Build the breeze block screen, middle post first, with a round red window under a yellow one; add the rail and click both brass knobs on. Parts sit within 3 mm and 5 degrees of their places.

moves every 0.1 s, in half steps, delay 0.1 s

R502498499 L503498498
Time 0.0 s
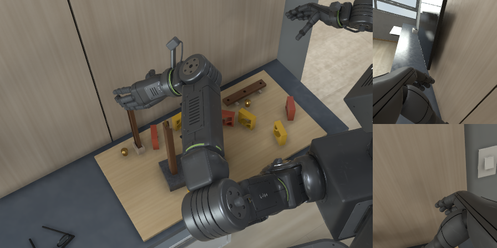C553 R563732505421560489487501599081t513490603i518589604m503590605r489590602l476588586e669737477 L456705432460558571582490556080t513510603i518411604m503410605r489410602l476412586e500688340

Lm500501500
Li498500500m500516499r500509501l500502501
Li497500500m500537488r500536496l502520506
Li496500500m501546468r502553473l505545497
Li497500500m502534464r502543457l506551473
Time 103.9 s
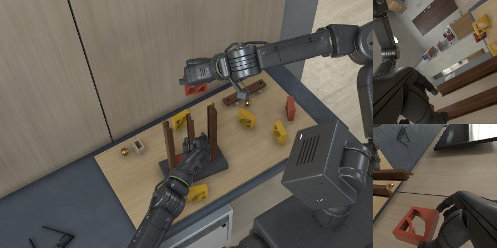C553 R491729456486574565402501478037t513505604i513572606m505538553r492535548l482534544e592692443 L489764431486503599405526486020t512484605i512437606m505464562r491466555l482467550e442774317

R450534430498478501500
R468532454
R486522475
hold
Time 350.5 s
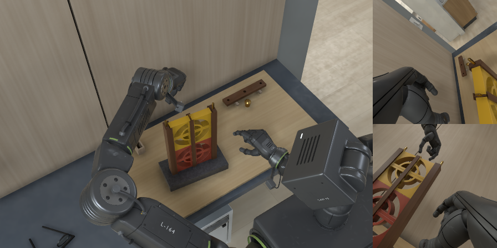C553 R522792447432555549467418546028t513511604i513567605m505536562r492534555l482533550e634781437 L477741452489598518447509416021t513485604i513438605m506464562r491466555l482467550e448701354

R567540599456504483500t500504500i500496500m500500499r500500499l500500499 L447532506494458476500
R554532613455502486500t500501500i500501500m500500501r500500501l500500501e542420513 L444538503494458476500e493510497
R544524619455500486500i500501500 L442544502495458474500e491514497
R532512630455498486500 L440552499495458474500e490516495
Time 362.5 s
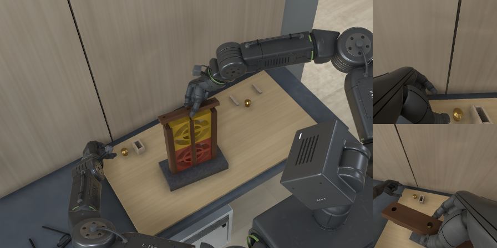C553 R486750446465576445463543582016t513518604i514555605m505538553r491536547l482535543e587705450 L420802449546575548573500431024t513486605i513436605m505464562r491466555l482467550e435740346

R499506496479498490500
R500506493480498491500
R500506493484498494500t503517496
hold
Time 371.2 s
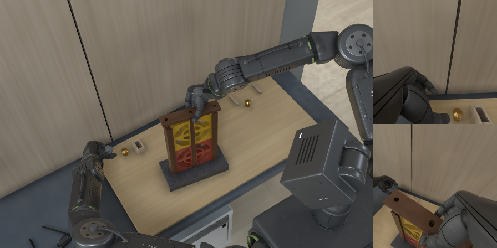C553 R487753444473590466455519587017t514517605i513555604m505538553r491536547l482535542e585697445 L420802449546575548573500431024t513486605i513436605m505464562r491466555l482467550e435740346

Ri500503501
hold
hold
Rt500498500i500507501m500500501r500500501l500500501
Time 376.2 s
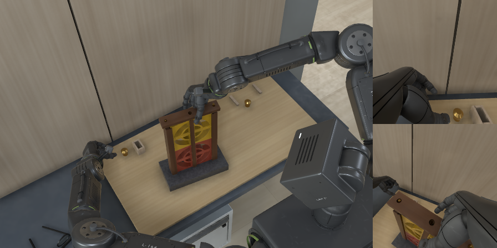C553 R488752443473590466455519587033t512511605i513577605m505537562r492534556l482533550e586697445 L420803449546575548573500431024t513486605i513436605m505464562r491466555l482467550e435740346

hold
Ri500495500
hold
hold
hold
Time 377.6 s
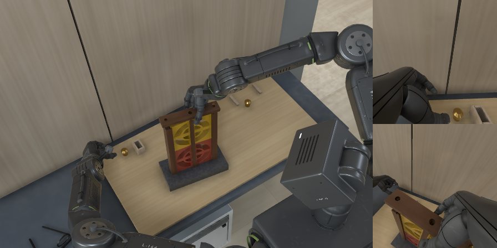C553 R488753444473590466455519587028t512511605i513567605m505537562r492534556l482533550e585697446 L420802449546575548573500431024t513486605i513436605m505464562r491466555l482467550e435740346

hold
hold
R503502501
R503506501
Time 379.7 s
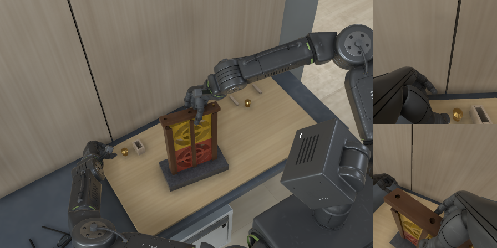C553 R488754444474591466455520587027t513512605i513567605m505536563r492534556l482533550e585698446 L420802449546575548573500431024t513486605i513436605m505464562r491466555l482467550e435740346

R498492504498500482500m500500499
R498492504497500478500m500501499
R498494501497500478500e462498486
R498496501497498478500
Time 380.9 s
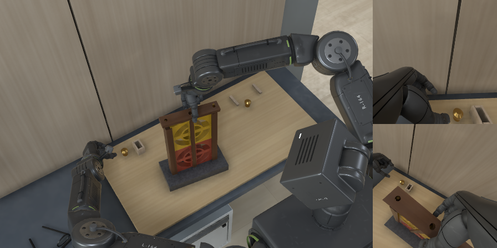C553 R487753444500593463461534586028t513512605i513567605m505537563r492534556l482533550e573698442 L420802449546575548573500431024t513486605i513436605m505464562r491466555l482467550e435740346

R506498494
R504500495
hold
hold
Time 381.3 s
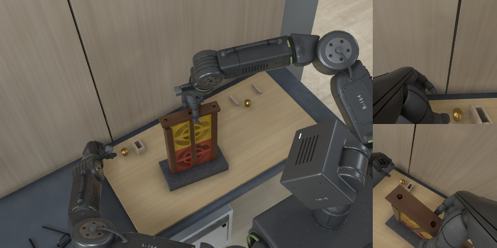C553 R487752443500593463461534586028t513512605i513567605m505537563r492534556l482533550e573697441 L420802449546575548573500431024t513486605i513436605m505464562r491466555l482467550e435740346

hold
R501496504
R498490508
R495474508502500506500
R493458500503502512500
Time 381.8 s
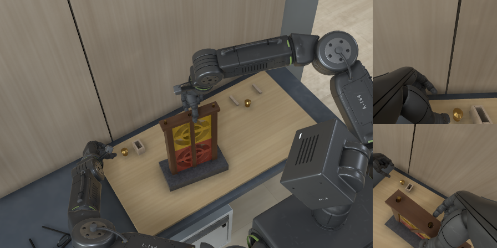C553 R487752444500593463461534585028t513512605i513567605m505537563r492534556l482533550e573698441 L420802449546575548573500431024t513486605i513436605m505464562r491466555l482467550e435740346

R490450485503502519500e512478490
R486454468504502524500
R489474457503502522500
R492494455502502518500
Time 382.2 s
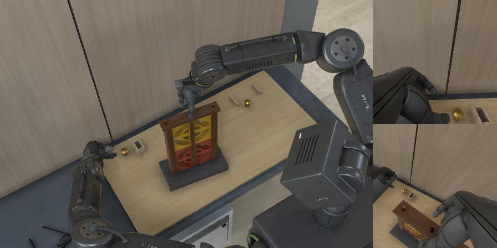C553 R484745441490593465459528587028t513512605i513567605m505537563r492534556l482533550e575695440 L420802449546575548573500431024t513486605i513436605m505464562r491466555l482467550e435740346

R498508468500500512500
R499514484500500507500
R502512496
R504510499
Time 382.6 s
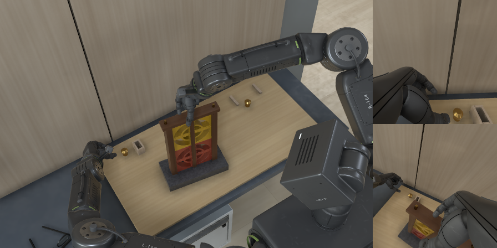C553 R483746436484592465457525587028t513512605i513567605m505537563r492534556l482533550e576693439 L420802449546575548573500431024t513486605i513436605m505464562r491466555l482467550e435740346

R504508499
R503508498
hold
hold
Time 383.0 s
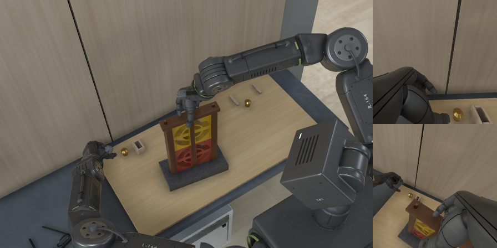C553 R483747437483592465457525587028t513512605i513567605m505537563r492534556l482533550e576693440 L420802449546575548573500431024t513486605i513436605m505464562r491466555l482467550e435740346

hold
hold
R510472505t500502500i500498500 L515520512t500499500i500501500
R521450515499500503500t500507499i500493499m500500499r500500499l500500499 L528544525
R550450539499500506500t500501500i500499500m500500499r500501500l500499500e556492513 L538566537
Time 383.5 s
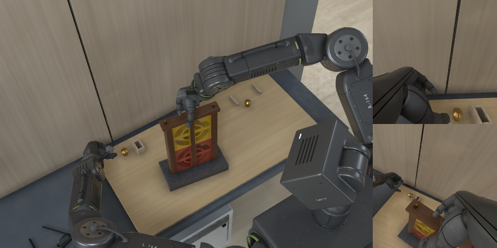C553 R483746437483592465457525587026t513512605i513566605m505537563r492534556l482533550e576693440 L421804450546575548573500431023t513486605i513436605m505464562r491466555l482467550e435740346

R579468566498500508500t500501500i500501500m500499500r500500501l500500501e587502527 L543572541t500497500i500503500
R600484583499500510500t500499500i500502500m500500501r500500501l500500501 L541568538t500495500i500505500
R604492587499500510500 L535556532t500495500i500505500
R591496574499500510500 L522534519t500495500i500505500
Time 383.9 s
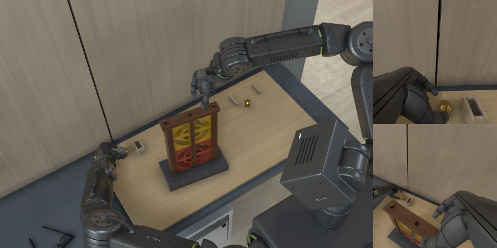C553 R495740448479591465456523587023t513515605i513565605m505536563r492534556l482533550e589693443 L427816457546575548572499431018t513482605i513439605m505464562r491466555l482467550e438747355

R573498557500500507500 L512516507t500495500i500505500
R546498534 Lt500495500i500505500
R523498516 Lt500495500i500505500
Lt500499500i500502500
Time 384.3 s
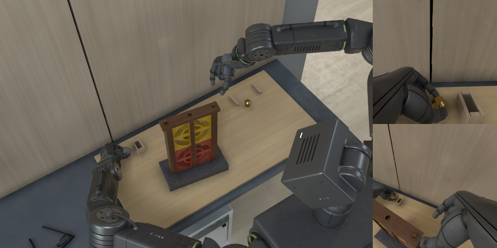C553 R506740457475590464455522587024t513515604i513565605m505537563r492534556l482533550e604698447 L429819459546575548573500431010t513477605i513444606m505464562r491466555l482467550e440750358

Lt500495498i500506498m500500499
Lt500490497i501510497m501500498r500500497l501500498
Lt501487496i502512496m501500497
L503480498m500500497
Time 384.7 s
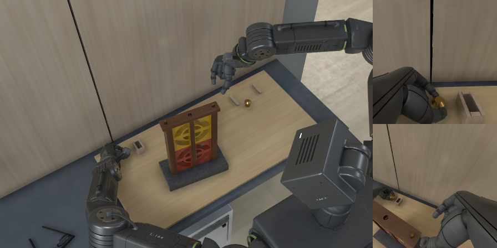C553 R507740457475590464455522587024t513515604i513565605m505537563r492534556l482533550e605698448 L429819459546575548573500431009t513477604i513446605m505464561r491466555l482467550e440750358

L503450498m500500497r500500498l501500498
L506414491500502500500m500500497r500500498
L514386477500504500500r500500498l500500498
L521372462500506500500m500500497r500500498l500500498
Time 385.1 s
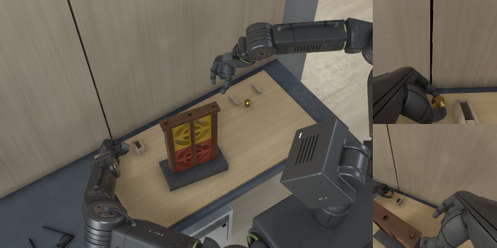C553 R506740458475590464455522587024t513515604i513565605m505537563r492534556l482533550e605698448 L429811458546575548572500431008t513476604i513446605m506464557r491466551l483467547e439743358

L525364455500508500500
L528362451498510501500m500500498r500499498l500499498
L529362450498512501500
L537362450498512501500m500499499r500499498e497440418
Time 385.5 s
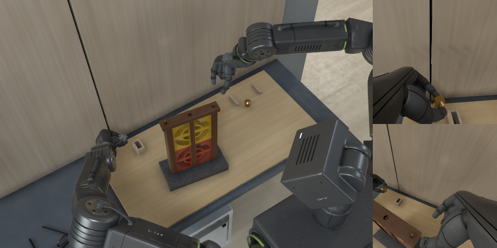C553 R507740457475590464455522587024t513515604i513565605m505537563r492534556l482533550e605698448 L433789451548575546570500428008t513476604i513446605m506464554r492466549l482466544e438723350

L546364453499512498500e495464415
L559368459499514498500e494484421
L572374465500514500500m500499499r500499499l500499499e492502433
L586382470500516500500e493510449
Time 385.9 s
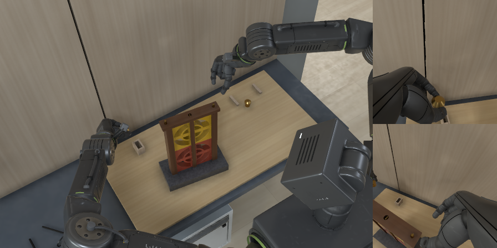C553 R507740457475590464455522587024t513515604i513565605m505537563r492534556l482533550e605698448 L440767444551575543565499424009t513476604i513446605m506463553r492465548l482466544e438714336

L597388477500516500500e496508469
L605396482500516500500e502494484
L609402484500516500500e508478497
L602430484500514500500e509474503
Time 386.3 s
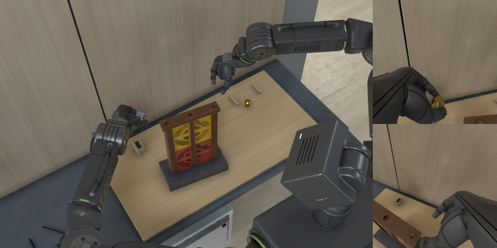C553 R506740457475590464455522587024t513515604i513565605m505537563r492534556l482533550e605698448 L456749440554575538558500419009t513476604i513446605m506462553r492464547l482465543e437714329

L584472483500512500500e507482503
L558504486
L530512490
hold
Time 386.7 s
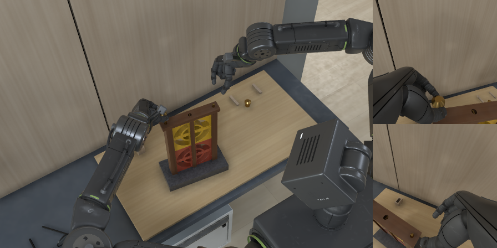C553 R507740457475590464455522587024t513515604i513565605m505537563r492534556l482533550e605698448 L469744438556575535553500415009t513476604i513446605m506462553r492464547l482465543e438711329

hold
hold
hold
L506498498499500506500
L506500498498500511500
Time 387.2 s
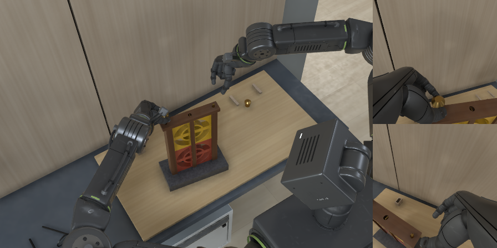C553 R507740457475590464455522587024t513515604i513565605m505537563r492534556l482533550e605698448 L469745437557575535553500415009t513476604i513446605m506462553r492464547l482465543e438711329

L506506498
L505510497500500507500t502491498i501509498
L503514498t500497499i500503499
L502516496t500501500i500499500
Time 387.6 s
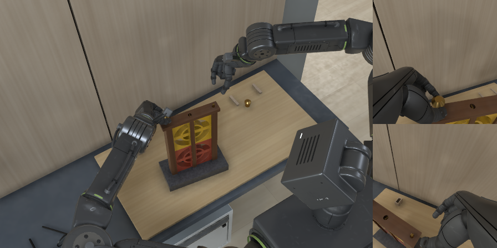C553 R507740457475590464455522587024t513515604i513565605m505537563r492534556l482533550e605698448 L470746437553578534553502415009t513476604i513445605m506462553r492464547l482465543e439710329

Li500499500
L502502499t500502500i500498500
L502480499t500502500i500498500
L502462496t500505500i500496500m500500501r500501501l500501501
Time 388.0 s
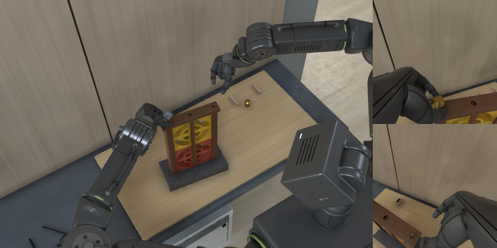C553 R506740457475590464455522587024t513515604i513565605m505537563r492534556l482533550e605698448 L470748437553578534553502415013t513478604i513443605m506462553r492464547l482465543e438711329

L508462487i500496500m500501505r500501504l500500502
L513476480r500501503l500501503
L516490473m500500505r500501506l501502503
L516496473m500500505r500501504l501502504e502496482
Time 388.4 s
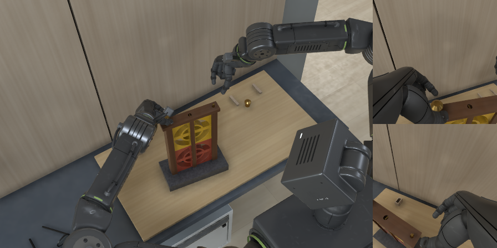C553 R507740457475590464455522587024t513515604i513565605m505537563r492534556l482533550e605698448 L471742435552578534553502415018t513482604i513439605m506463557r492465550l481466545e439710328

L513502480r500500504
L508506490m500501503r500500502l500500502
L505512497l500500501
L502514499l500500501
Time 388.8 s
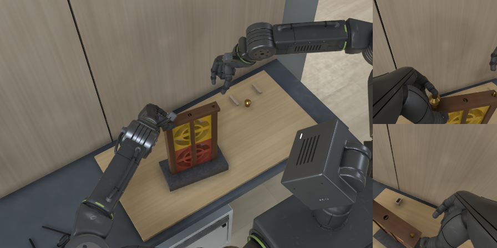C553 R507740457475590464455522587024t513515604i513565605m505537563r492534556l482533550e605698448 L472743432553578535553502415018t513483604i513439605m506464562r492466555l482467549e439710325

L502518499
L503522498i499499500
L503530498
L503534501
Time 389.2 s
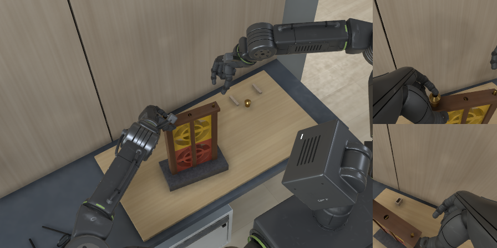C553 R507740457475590465455522587024t513515604i513565605m505537563r492534556l482533550e604698448 L472744432552578535553503415018t513483604i515439605m506464562r492466555l482467550e439710325

L501532502i497500500
L501532502i496500500
hold
Li494501501
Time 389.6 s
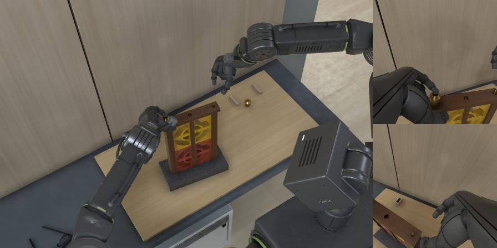C553 R507739457475590465455522587024t513515604i513565605m505537563r492534556l482533550e604698448 L472745432552577537553506415019t513483604i516438605m506464562r492466555l482467550e438711324

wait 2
L501532502i493501501
L498536501
Li493501500
Li492501500
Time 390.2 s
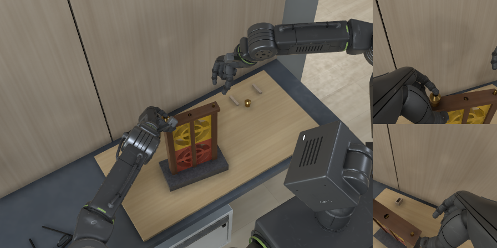C553 R507739457475590465455522587024t513515604i513565605m505537563r492534556l482533550e604698448 L472744432552577538553507415019t513483604i515438606m506464562r492466555l482467550e438712324

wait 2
Li492501499
Li491501499
L497538502
L494538502
L492538503i491501499
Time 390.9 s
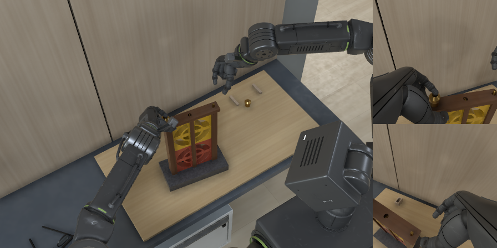C553 R508739457475590465455522587024t513515604i513565605m505537563r492534556l482533550e604698448 L472744432552577538552507415019t513483604i514438606m506464562r492466555l482467550e438712324

Li491501499
Li491501499
hold
L494540499
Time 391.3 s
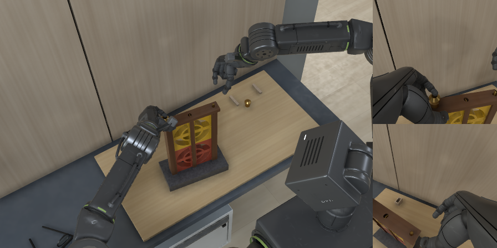C553 R508739457475590465455522587024t513515604i513565605m505537563r492534556l482533550e604698448 L472744432552577538552507415018t513483604i513440605m506464562r492466555l482467550e438712324

hold
L494538499i491499500
L496524498
L499510498
L500498500i491499500
L500490500
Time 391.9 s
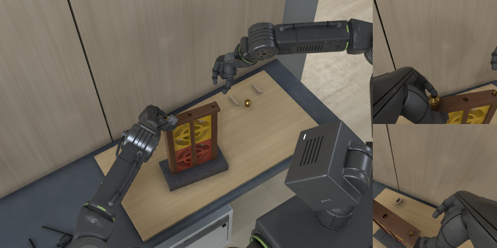C553 R507740457475590465455522587024t513515604i513565605m505537563r492534556l482533550e604698448 L472744432552577537552505415018t513483604i512439605m506464562r492466555l482467550e438712324

L495490508
L491492515i493498499
L491494523i498500499e504486524
L489500524i501501499
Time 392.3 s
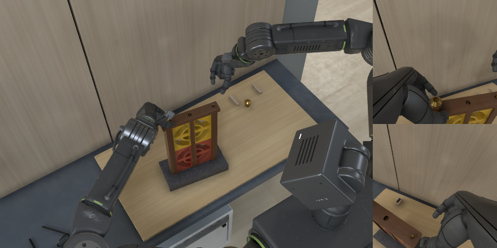C553 R506740457475590465455522587024t513515604i513565605m505537563r492534556l482533550e604698448 L471743434552578534553502415019t513483604i511437606m506464562r492466555l482467550e439710326

L494512516
L495524508t500498500i501506500
L500528500t500496500
L501524497t500496500i501506500
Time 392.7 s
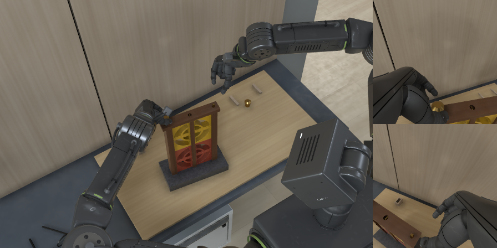C553 R507740457475590464455522587024t513515604i513565605m505537563r492534556l482533550e604698448 L470745437553578534553502415017t513482604i512440606m506464562r492466555l482467550e439709329

L503516498t500496500i501507500
Lt500496500
Li500501499
Lt499500500i500504499
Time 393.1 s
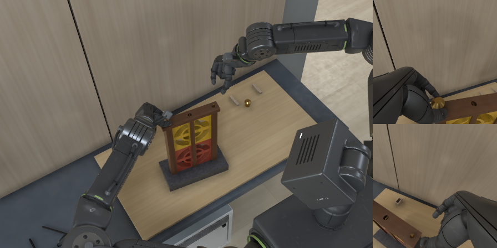C553 R507740457475590464455522587024t513515604i513565605m505537563r492534556l482533550e605698448 L470748437553578534553502415010t513477604i513445606m506464562r492466555l482467550e438711329

L501496497t500497499i500507498m500500499r500500499l500500499
L502494499m500500498r500500498
L502492499l501499498
Li501506499m500500498r500500498
Lm500500498
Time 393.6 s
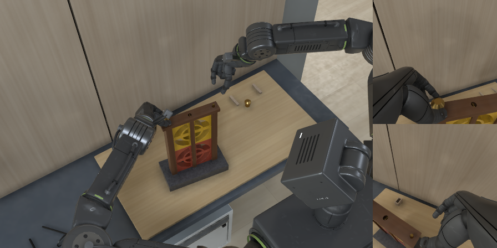C553 R507740458475590464455522587024t513515604i513565605m505537563r492534556l482533550e605698448 L470747437553578534553502415010t512478604i513446606m506464561r492466554l482467548e438710329

Ll500500499
L502498496
hold
R510512508499500503500 Lt500498500i500503500
R525532527500498507500 Lt500501500i500501500
R539558549500498514500e550544518 Li500499500
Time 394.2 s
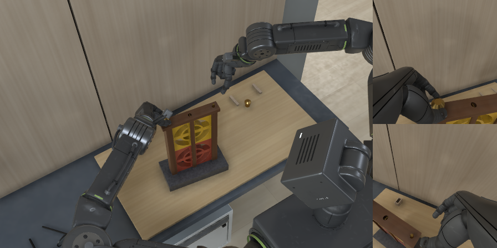C553 R507740458475590464455522587024t513515604i513565605m505537563r492534556l482533550e605698448 L470747437552578534553502415010t512478604i513446606m506464559r492466552l482467547e438710329

R554578568499498520500 Lt500502500i500499499
R560590578498500523500 L501486497t500503500i500498499
R565596582498500523500 L497462495t500504500i500498500
R563598583500500522500 L486448483500506500500t500508500i500491500m500500501r500500501l500500501
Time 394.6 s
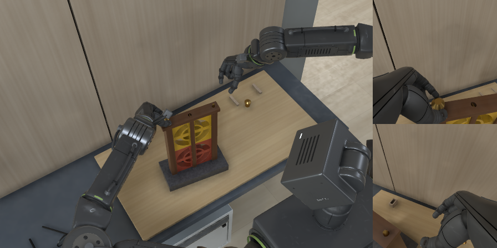C553 R514751468467587463452518586024t513515604i513565605m505537563r492534556l482533550e615707451 L469746437553578534553502415013t512480604i513444606m506464559r492466552l482467547e438711329

R563600583500500522500e562580507 L469448463500514500500t500505500i500493500m500500502r500500502
R563598583500500522500e553578504 L458462451500520500500t500502500l500500501
R563598583498500523500e546580501 L455480446500522500500m500500502r500500502l500500501
R563598583498500523500e536582500 L467494457500518500500l500500501
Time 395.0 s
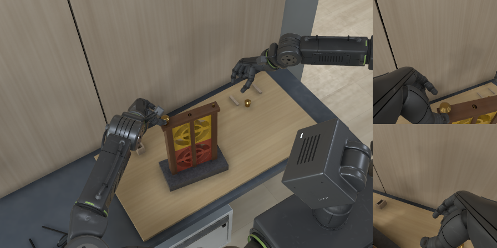C553 R522766480457582463450513586024t513515604i513565605m505537563r492534556l482533550e626721453 L466739434554578532549502413022t512486604i513437606m506464560r492466554l482467548e438713324

R563600583498500523500 L481500474l500500501
R565600584498500523500 Ll500500501
R565600584500500522500
R563598583500500522500 Lm499500501
